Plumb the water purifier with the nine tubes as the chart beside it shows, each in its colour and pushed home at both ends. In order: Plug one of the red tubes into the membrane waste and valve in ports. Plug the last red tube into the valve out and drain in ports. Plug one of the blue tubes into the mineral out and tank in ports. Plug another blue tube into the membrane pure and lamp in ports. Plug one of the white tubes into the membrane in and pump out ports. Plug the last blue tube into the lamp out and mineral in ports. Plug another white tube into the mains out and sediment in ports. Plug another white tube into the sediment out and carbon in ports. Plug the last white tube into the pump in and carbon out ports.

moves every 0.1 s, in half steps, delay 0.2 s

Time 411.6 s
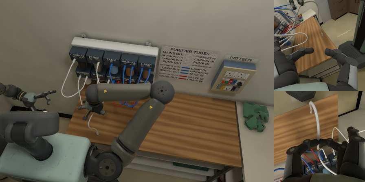C556 R445756387484597520409478535000t500490630i523581644m500505631r477577645e529674361 L372778403591531472459547422027t500523628i523397629m500478631r477398629e281712355

R416438519t500519485i500499500m500473476e427460517 L530532482477486485500
R417436526500498502500t500521484m500471473e423464515 L530532482476486487500
R420438530500498502500t500521483m500470471e424468511 L530530484476486487500
R430446530m500469471e433474506 L528526485480488488500
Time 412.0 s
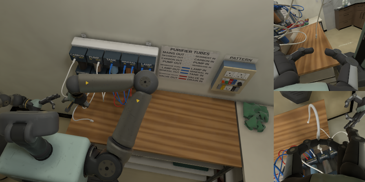C556 R425742391482597518409477533000t500490630i523578645m500505631r477578645e513665367 L378785400596516477472535411027t500523628i523397629m500478631r477398629e282717356

R450460522502498502500e450482504 L521520488486492491500
R473476511 L514510493491494494500
R493488503 L507502495
R500496498t500520484i500499501m500471473r500499500
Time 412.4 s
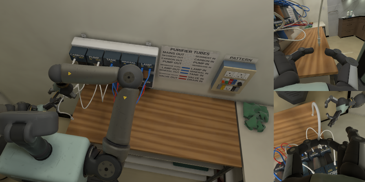C556 R411732398481597518408476532000t500491630i523578645m500505631r477578645e498659368 L383791397598506482481525405027t500523628i523397629m500478631r477398629e284723360

R502498498t500517487i500497502m500475479r500496501
Rt500514490i500494503m500479484r500494502
Rt500511492i500496501m500483488r500497502
Ri500499500r500501500
